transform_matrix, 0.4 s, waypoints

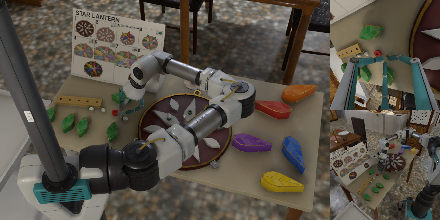R 510 -126 48, 11 37 -92, -87 -40 -27, 13, tips 0 -13 197, 14 8 197, -8 5 197. Base. Camera -511 -263 1304, 63 -2 -78, -8 -100 -4
matrix: 0.472 -0.874 0.113 0.510 -0.836 -0.404 0.372 -0.126 -0.279 -0.270 -0.921 0.048; gripper: 0.013; thumb: 0.000 -0.013 0.197; index: 0.014 0.008 0.197; middle: -0.008 0.005 0.197
base: 0.000 0.000 0.000

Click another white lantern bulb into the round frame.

matrix: 0.927 -0.322 0.194 0.507 -0.367 -0.667 0.649 -0.128 -0.080 -0.672 -0.736 0.048; gripper: 0.025; thumb: 0.000 -0.019 0.199; index: 0.017 0.010 0.199; middle: -0.016 0.009 0.199
base: 0.000 0.000 -0.001
